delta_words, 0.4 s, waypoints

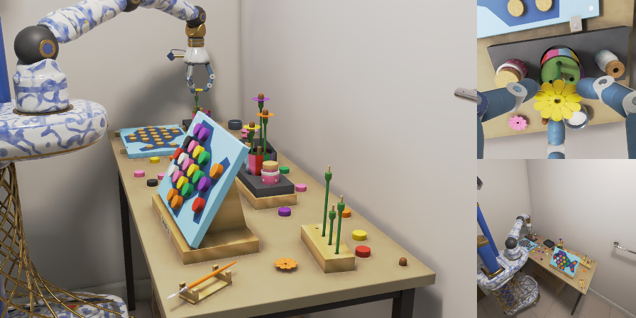R -153 367 2013, -1 100 0, 39 1 92, 42, tips 0 -28 147, 25 15 147, -26 15 146. Base. Camera 535, 0 30 95, 100 1 0

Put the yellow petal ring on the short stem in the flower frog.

R down 14 tipaway 0 close 15t500502500i497498499m504498499 B500500500
